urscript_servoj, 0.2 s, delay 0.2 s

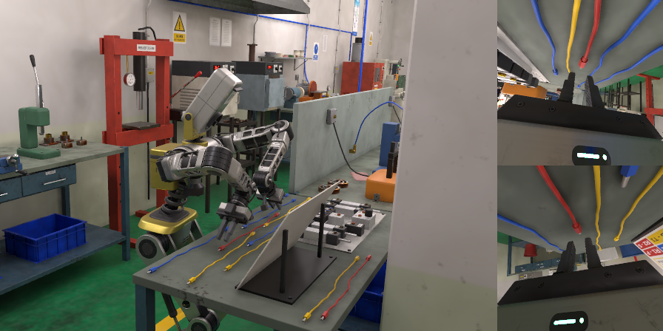R joints 111 33 -128 130 96 -104 11, 279 -270 46, -13 -70 -71, 98 -18 0, 20. L joints 110 10 -122 114 96 -102 -3, 350 156 47, 12 69 -71, -99 17 0, 20. Torso joints 356. Base. Camera 874 -1767 672, -31 92 -22, 94 33 4
servoj([1.9408, 0.5822, -2.2310, 2.2766, 1.6837, -1.8069, 0.1910]) # right
rq_move(209) # right
servoj([1.9136, 0.1682, -2.1261, 1.9901, 1.6722, -1.7750, -0.0537]) # left
rq_move(208) # left
set_torso([0.356])
set_base([0.000, 0.000, 0.0000])

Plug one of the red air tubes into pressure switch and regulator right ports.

servoj([1.8753, 0.5622, -2.2617, 2.2567, 1.6113, -1.7699, 0.2151]) # right
servoj([1.8559, 0.1438, -2.1645, 1.9691, 1.6224, -1.7485, -0.0214]) # left
set_base([0.000, 0.000, -0.0001])
